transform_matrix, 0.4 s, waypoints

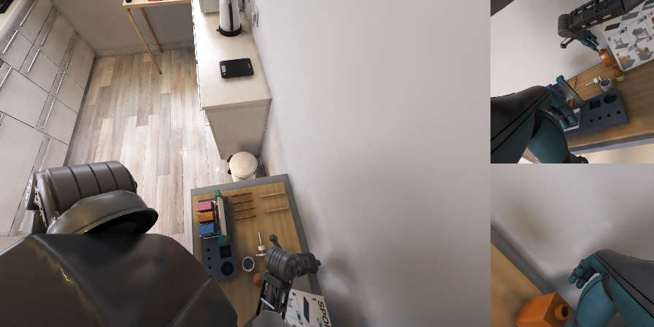R 289 -181 147, -17 -30 -94, 86 -50 0, 68, tips 15 5 124, 23 88 125, 6 89 126, -10 41 66. L -164 117 230, 14 1 -99, -98 14 -14, 52, tips 15 -13 125, 23 -81 126, 7 -80 125, -10 -40 66. Base. Camera 197 45 888, 25 30 -92, 77 -64 0
right matrix: 0.473 0.864 -0.173 0.289 0.810 -0.504 -0.299 -0.181 -0.346 0.001 -0.938 0.147; gripper: 0.068; thumb: 0.015 0.005 0.124; index: 0.023 0.088 0.125; middle: 0.006 0.089 0.126; ring: -0.010 0.041 0.066
left matrix: -0.137 -0.980 0.144 -0.164 -0.990 0.140 0.010 0.117 -0.030 -0.141 -0.990 0.230; gripper: 0.052; thumb: 0.015 -0.013 0.125; index: 0.023 -0.081 0.126; middle: 0.007 -0.080 0.125; ring: -0.010 -0.040 0.066
base: 0.000 0.000 0.000

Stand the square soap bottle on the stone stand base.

right matrix: 0.472 0.864 -0.172 0.280 0.814 -0.503 -0.290 -0.194 -0.337 -0.003 -0.941 0.092; gripper: 0.070; thumb: 0.015 0.005 0.125; index: 0.023 0.088 0.126
left matrix: -0.137 -0.980 0.143 -0.164 -0.990 0.140 0.010 0.117 -0.030 -0.141 -0.990 0.230
